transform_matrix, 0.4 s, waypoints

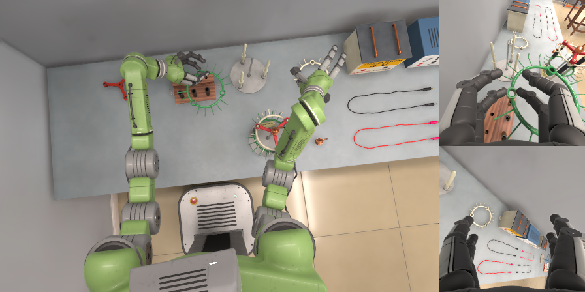R 563 -418 395, 66 -42 -62, 34 -57 75, 126, tips 18 -74 147, 18 74 147, -18 74 147, -18 -74 147. L 654 -40 267, 9 -80 -59, -98 -18 8, 32, tips 18 24 147, 18 -24 147, -18 -15 144, -18 16 145. Base. Camera 254 -80 1345, 11 1 -99, -12 -99 -2
right matrix: 0.667 0.341 0.663 0.563 0.707 -0.570 -0.418 -0.418 0.236 0.747 -0.621 0.395; gripper: 0.126; thumb: 0.018 -0.074 0.147; index: 0.018 0.074 0.147; middle: -0.018 0.074 0.147; ring: -0.018 -0.074 0.147
left matrix: 0.172 -0.981 0.094 0.654 -0.568 -0.177 -0.804 -0.040 0.805 0.085 -0.587 0.267; gripper: 0.032; thumb: 0.018 0.024 0.147; index: 0.018 -0.024 0.147; middle: -0.018 -0.015 0.144; ring: -0.018 0.016 0.145
base: 0.000 0.000 0.000

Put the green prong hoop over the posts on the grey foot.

right matrix: 0.666 0.340 0.664 0.563 0.708 -0.569 -0.418 -0.418 0.236 0.748 -0.620 0.396
left matrix: 0.174 -0.980 0.093 0.654 -0.567 -0.177 -0.805 -0.040 0.805 0.087 -0.586 0.267; middle: -0.018 0.002 0.137; ring: -0.018 -0.002 0.137
base: 0.048 -0.099 0.000
